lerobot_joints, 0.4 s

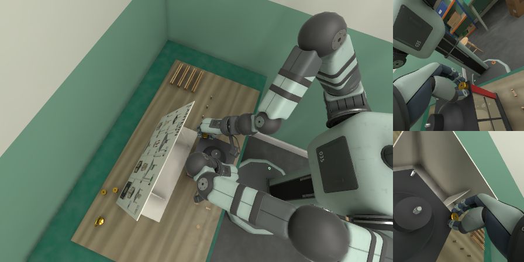R joints 138 6 40 121 54 13 31, 496 -124 192, 8 -2 -100, 95 -29 8, 16, tips 14 24 104, 20 52 106, 5 54 105, -8 36 47. L joints 124 -7 21 77 -31 -85 -126, 421 35 192, -7 -1 -100, 100 5 -7, 16, tips 11 -24 104, 20 -52 105, 5 -53 105, -8 -36 47. Torso joints 728. Base. Camera 572 147 880, -6 -38 -92, -100 -5 8
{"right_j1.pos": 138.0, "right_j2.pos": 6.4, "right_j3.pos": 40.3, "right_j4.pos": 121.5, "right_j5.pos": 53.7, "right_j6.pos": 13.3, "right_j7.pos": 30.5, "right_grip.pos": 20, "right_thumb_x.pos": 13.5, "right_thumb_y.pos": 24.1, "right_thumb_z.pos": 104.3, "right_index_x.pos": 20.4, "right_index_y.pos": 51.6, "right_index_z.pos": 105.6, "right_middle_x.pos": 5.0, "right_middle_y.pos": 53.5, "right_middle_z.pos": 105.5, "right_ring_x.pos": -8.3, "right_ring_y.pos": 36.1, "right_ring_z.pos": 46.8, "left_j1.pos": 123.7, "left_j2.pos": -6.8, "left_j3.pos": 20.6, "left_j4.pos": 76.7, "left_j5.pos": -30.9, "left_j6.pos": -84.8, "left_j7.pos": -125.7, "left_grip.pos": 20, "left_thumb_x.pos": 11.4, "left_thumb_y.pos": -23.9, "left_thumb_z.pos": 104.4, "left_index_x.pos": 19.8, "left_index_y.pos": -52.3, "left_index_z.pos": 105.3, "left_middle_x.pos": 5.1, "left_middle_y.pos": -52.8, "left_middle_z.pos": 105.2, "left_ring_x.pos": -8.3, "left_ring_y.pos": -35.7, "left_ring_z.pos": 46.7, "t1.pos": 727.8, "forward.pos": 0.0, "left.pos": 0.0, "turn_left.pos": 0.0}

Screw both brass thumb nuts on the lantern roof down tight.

{"right_j1.pos": 139.7, "right_j2.pos": 23.5, "right_j3.pos": 33.5, "right_j4.pos": 124.5, "right_j5.pos": 30.1, "right_j6.pos": 18.1, "right_j7.pos": -15.8, "right_grip.pos": 24, "right_thumb_x.pos": 12.6, "right_thumb_y.pos": 22.1, "right_thumb_z.pos": 104.5, "right_index_x.pos": 19.5, "right_index_y.pos": 53.4, "right_index_z.pos": 105.9, "right_middle_x.pos": 5.0, "right_middle_y.pos": 55.8, "right_middle_z.pos": 105.6, "right_ring_x.pos": -8.3, "right_ring_y.pos": 36.1, "right_ring_z.pos": 46.8, "left_j1.pos": 126.4, "left_j2.pos": 4.8, "left_j3.pos": 24.6, "left_j4.pos": 87.5, "left_j5.pos": -23.2, "left_j6.pos": -68.4, "left_j7.pos": -110.0, "left_grip.pos": 24, "left_thumb_x.pos": 11.3, "left_thumb_y.pos": -22.8, "left_thumb_z.pos": 103.5, "left_index_x.pos": 19.8, "left_index_y.pos": -54.5, "left_index_z.pos": 105.5, "left_middle_x.pos": 5.1, "left_middle_y.pos": -55.1, "left_middle_z.pos": 105.3, "left_ring_x.pos": -8.3, "left_ring_y.pos": -35.7, "left_ring_z.pos": 46.6, "t1.pos": 726.7, "forward.pos": 0.0, "left.pos": 0.1, "turn_left.pos": 0.0}
